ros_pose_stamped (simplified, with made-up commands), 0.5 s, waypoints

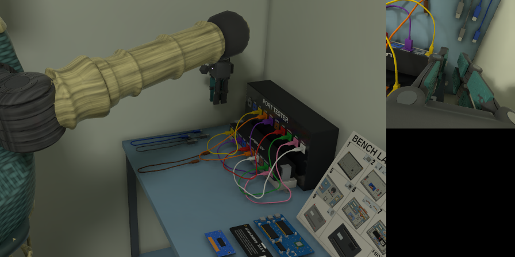R 962 -154 171, 0 0 -100, 61 79 0, 20. Base. Camera -470 -927 862, 76 47 -45, 53 -85 2
pose: {position: {x: 0.9623, y: -0.1541, z: 0.1715}, orientation: {x: 0.321, y: 0.947, z: 0.002, w: 0.002}}
gripper: {position: 0.0200}
base: {forward: 0.0000, left: 0.0000, turn_left: 0.000}

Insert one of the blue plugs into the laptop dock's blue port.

pose: {position: {x: 0.9529, y: -0.0582, z: 0.0549}, orientation: {x: 0.326, y: 0.942, z: 0.073, w: 0.024}}
base: {forward: 0.0001, left: 0.0000, turn_left: 0.000}
